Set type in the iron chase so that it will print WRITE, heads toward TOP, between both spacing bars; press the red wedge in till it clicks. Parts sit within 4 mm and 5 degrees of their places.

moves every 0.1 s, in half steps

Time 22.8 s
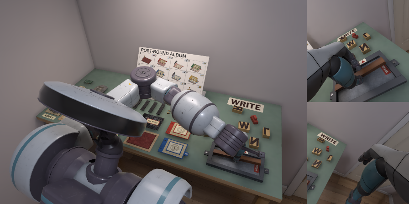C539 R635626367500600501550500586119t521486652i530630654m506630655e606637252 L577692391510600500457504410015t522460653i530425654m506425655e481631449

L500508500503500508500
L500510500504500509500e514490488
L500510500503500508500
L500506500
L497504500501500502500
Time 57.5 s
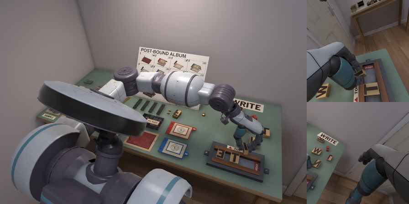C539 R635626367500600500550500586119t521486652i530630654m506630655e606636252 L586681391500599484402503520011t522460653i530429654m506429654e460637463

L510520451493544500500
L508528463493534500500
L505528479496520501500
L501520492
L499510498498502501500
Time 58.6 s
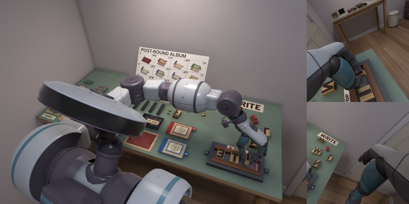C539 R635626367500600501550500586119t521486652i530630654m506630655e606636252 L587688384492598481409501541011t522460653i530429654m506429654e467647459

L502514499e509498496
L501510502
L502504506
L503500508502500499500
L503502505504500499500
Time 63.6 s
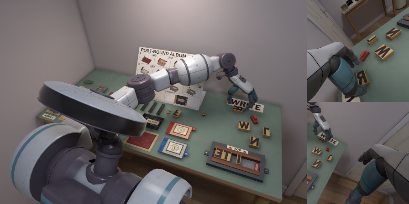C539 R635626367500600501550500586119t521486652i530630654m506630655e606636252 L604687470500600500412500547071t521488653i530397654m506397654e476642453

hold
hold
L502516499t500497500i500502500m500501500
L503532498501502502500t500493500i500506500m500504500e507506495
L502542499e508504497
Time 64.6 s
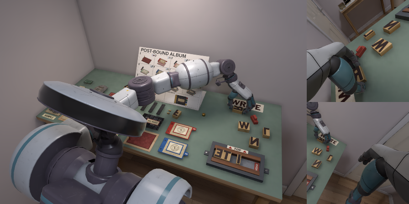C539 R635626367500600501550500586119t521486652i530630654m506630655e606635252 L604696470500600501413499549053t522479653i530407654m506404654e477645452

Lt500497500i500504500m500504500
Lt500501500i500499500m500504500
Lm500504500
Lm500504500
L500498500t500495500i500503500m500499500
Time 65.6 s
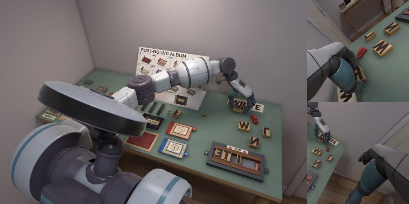C539 R635626367500600501550500586119t521486652i530630654m506630655e606635251 L604692470500600501412499548046t521475653i530409654m506409654e477643453

L484452482500482500500
L474464467500470500500
L461482452500456500500
L452494439499446498500
L448500434497442500500
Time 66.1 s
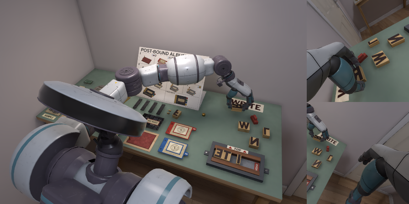C539 R635626367500600501550500586119t521486652i530630654m506630655e606635251 L597685461499600502402499520046t521476653i529410654m506409654e460636463

L449500431497442500500e435464529
L450500430497442500500e455494520
L449502431497440500500e466506514
L452510436498442501500e485500506
L457520442500446500500
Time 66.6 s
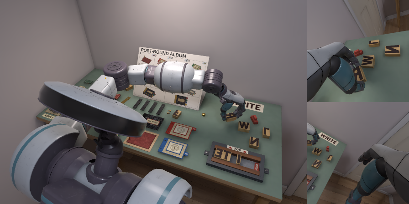C539 R635626367500600501550500586119t521486652i530630654m506630655e606636252 L584685444500600500405500469046t521476653i529410654m506409654e447632468

L466534453500458500500
L476546466500470503500
L487544482500484503500
L495530493
L499514498
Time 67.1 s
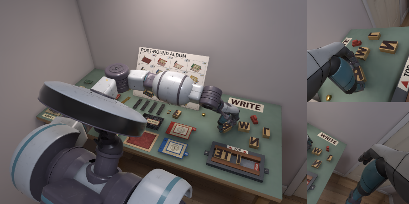C539 R635626367500600501550500586119t521486652i530630654m506630655e606636252 L578694436500600500415500448046t521476653i529410654m506409654e448636468

Le500494500
hold
hold
L501502502t501486498i500510499
L501506502t500494499i500504499m500502499
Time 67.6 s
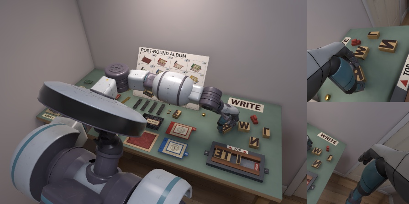C539 R635626367500600501550500586119t521486652i530630654m506630655e606636252 L578695436500600501415500448046t521476653i530410654m506409654e449635468

Lt500501500i500500499m500499500
L500504500i500499500
Li500499500m500499500
L500500500t500501500i500499500m500499500
L500492500t500502500i500498500m500497500
L500480500t500505500i500494500m500495500
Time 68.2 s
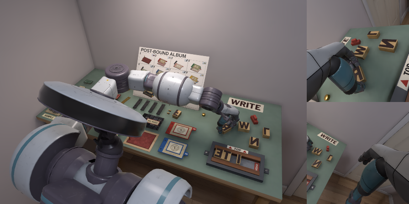C539 R635626367500600501550500586119t521486652i530630654m506630655e606636252 L578696436500600500415500448051t521478653i530407654m506407654e449636468

L500466500i500495500
L499458498500504500500t500502500
L499462498500514500500
L498474501500526500500e480486507
L498490501498542501500e479498508
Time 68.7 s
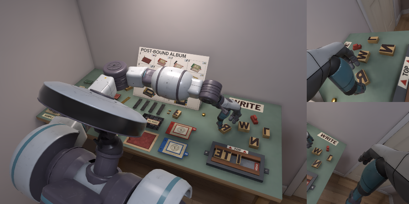C539 R635626367500600501550500586119t521486652i530630654m506630655e606636252 L578687436500600501410500456059t521482653i530402654m506403654e447632469

L498496501498556501500e473508510
L498500501500564500500
L498498501499568498500
L497502500497570500500
L497502500497572500500
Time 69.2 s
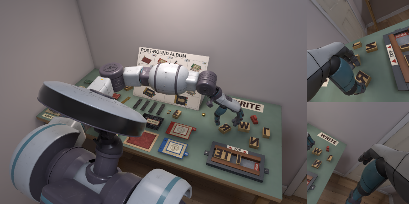C539 R635626367500600501550500586119t521486652i530630654m506630655e606636252 L577687436499600501400499510059t521482653i530402654m506403654e442636470

L498502501498572501500e515536494
L500500500500572500500
L499500498498570501500
L499502498498568501500
L499504498498562501500e549518480
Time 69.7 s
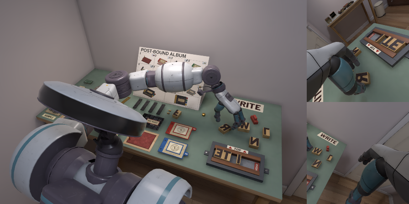C539 R635626367500600500550500586119t521486652i530630654m506630655e606636252 L577687436500600501425500566059t521482653i530402654m506402654e449646467

L499504498498552501500
L499504498500536503500
L500504500501522502500
hold
hold
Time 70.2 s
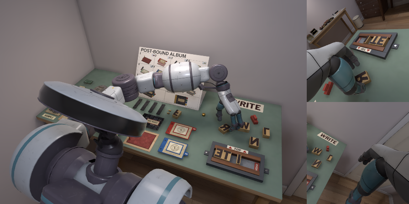C539 R635626367500600501550500586119t521486652i530630654m506630655e606636252 L577687436500600500448500585059t521482653i530402654m506402654e456648464

hold
L500516500500502500500t500495500i500503500m500503500
L501532502500504500500t500494500i500505500m500505500
L500540503
L501532502498502501500t500496500i500504500m500505500
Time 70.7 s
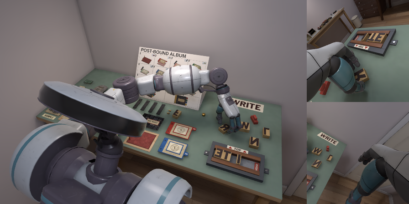C539 R635626367500600501550500586119t521486652i530630654m506630655e606636252 L577693436500600500449500586049t521477653i530407654m506407654e457651464

L500524500t500496500i500504500m500505500
L500514500i500504500m500505500
Lt500496500i500504500m500505500
L500502500t500496500i500504500m500505500
Lt500496500i500504500m500505500
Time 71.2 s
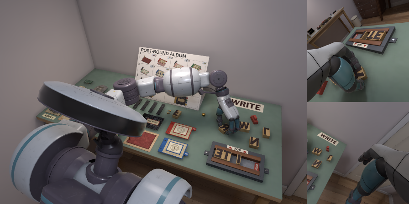C539 R635626367500600501550500586119t521486652i530630654m506630655e606636252 L577696436499600500449500586037t521471653i530413654m506415654e457653463

Lt500496500i500504500m500505500
Lt500501500i500504500m500499500
Lt500501500i500501501m500499500
Lt500492498i500502499m500503499
Lt501484497i500506499m500506499
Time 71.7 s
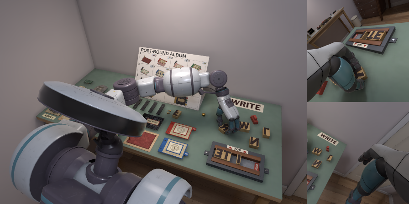C539 R635626367500600501550500586119t521486652i530630654m506630655e606636252 L577696436499600500449500586034t521470653i530416654m506416654e457653463

L500498500t502480495i500510497m500507498
L500494500t501482496e500488503
L500488500i500511497m501508498
L500480500
L501462494501498502500
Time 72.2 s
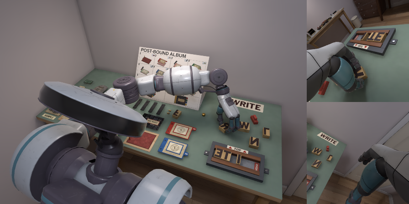C539 R635626367500600501550500586119t521486652i530630654m506630655e606636252 L577693436499600500449500586032t522468653i530416654m506417655e457651464

L504444488501496502500
L508438470500490503500
L513448449498484504500e506468498
L518468426495476506500e512472496
L524484412493470507500e511480495
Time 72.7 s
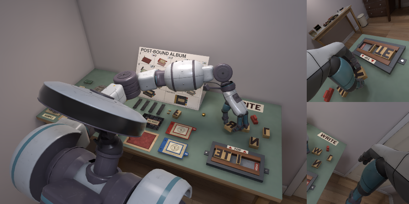C539 R635626367500600501550500586119t521486652i530630654m506630655e606636252 L580681424496600498438499578032t522468653i530416654m506417655e459643463

L524496402493468507500e514488492
L524500399492466506500e520486491
L525500397492466506500e524486488
L524500399490466507500e527482486
L524504402491468504500e528482485
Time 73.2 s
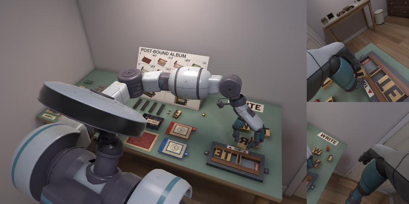C539 R635626367500600500550500586119t521486652i530630654m506630655e606636252 L586681398491599489418499557032t522468653i530416654m506417655e465639460

L521510409491470504500e524484485
L517520427491474501500
L512526448493482500500
L506528471497490500500
L504520488
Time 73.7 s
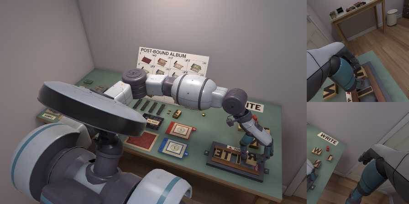C539 R635626367500600501550500586119t521486652i530630654m506630655e606636252 L590686383491598483409499542032t522468653i530416654m506417655e470638457

L502510496500498500500
hold
L500500500
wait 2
L502506499500504497500
L502512496500506497500
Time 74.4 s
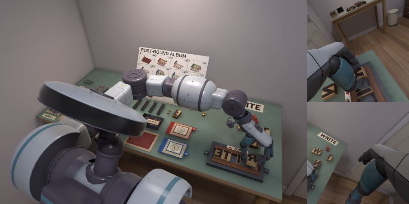C539 R635626367500600501550500586119t521486652i530630654m506630655e606636252 L590687383492598483409500542032t522468653i530416654m506417655e470639457

L500516497502504499500
L500514500
L502510503
L503504505502500499500
L503502505
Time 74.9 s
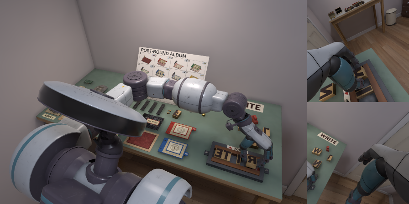C539 R635626367500600501550500586119t521486652i530630654m506630655e606636252 L590690383492598484410500544032t522468653i530416654m506417655e471641457

L502502506503500498500
L501504502508500497500
L499506498511500495500e498478501
L497510495513500494500
L493512497514500492500
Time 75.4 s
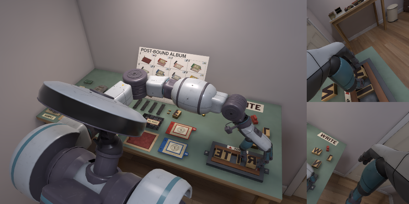C539 R635626367500600501550500586119t521486652i530630654m506630655e606635251 L590691383496599491410500544032t522468653i530416654m506417655e471637457

L490512497515500494500
L490512497515500494500
L493508497511500495500
hold
hold
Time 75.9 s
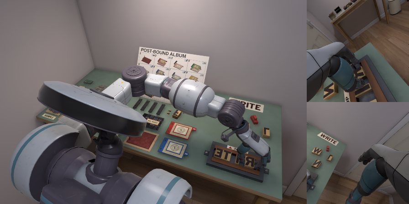C539 R635626367500600501550500586119t521486652i530630654m506630655e606635251 L589694383501600501410500544032t522468653i530416654m506417655e470634457

Lt502483496m500508497
L497500500t501487497i500508498m500506497
L490500503t500496499i500503499m500502499
L485502506t499500500i500499500m500499500
L486502508t500501500
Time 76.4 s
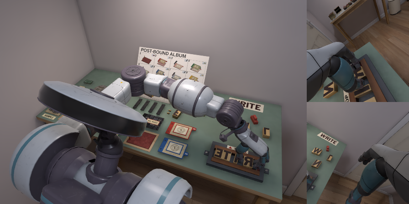C539 R635626367500600501550500586119t521486652i530630654m506630655e606635251 L587694384501600501410500544034t522470653i530416654m506416655e469634458

L489502505i500499500m500499500
L497500500501496504500i500499500m500499500e503486498
L503498498501494509500t500502500i500497500m500497500
L509492496507496520500t500506500i500493500m500492500
L510490497512498528500i500494500m500494500
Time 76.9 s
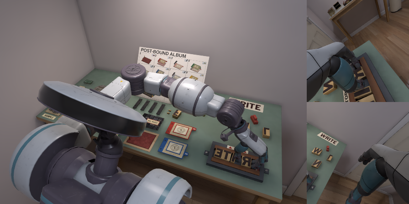C539 R635626367500600500550500586119t521486652i530630654m506630655e606636252 L586694384494600502409493542041t522473653i530411654m506412655e471631457

L509488499516500533500t500503500i500497500
L501492502515500531500
L486494508509500520500e520488483
L470498514e488518511
L463500517e473526524
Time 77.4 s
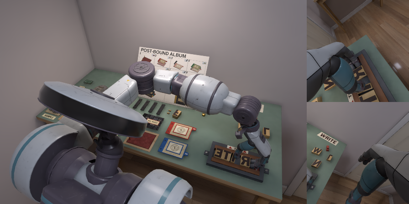C539 R635626367499600501550500586119t521486652i530630654m506630655e606636252 L584692386474596512413471540047t522476653i530408654m506408655e479626450

L466500517
L473500514
L480498509
L485500506
L488500504
